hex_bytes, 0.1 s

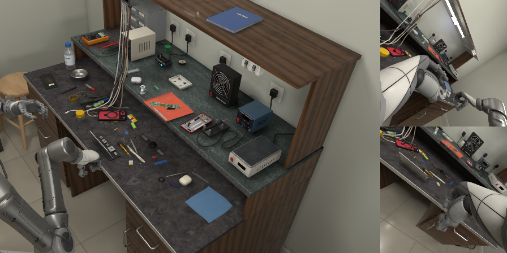R -313 1207 1127, 0 100 0, 71 0 70, 9, tips 17 33 122, 18 69 123, 7 47 80, -11 43 72. L -565 1090 1334, 69 0 -72, -72 0 -69, 24, tips 15 -31 134, 25 -71 136, 6 -71 135, -11 -71 131. Base. Camera 1341, 5 63 77, 100 -9 0

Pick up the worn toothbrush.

7FA7F67FB800800800E92800800800800800800800800800800800800805808806800800800C568008008008008008008008008008008008008388197FA
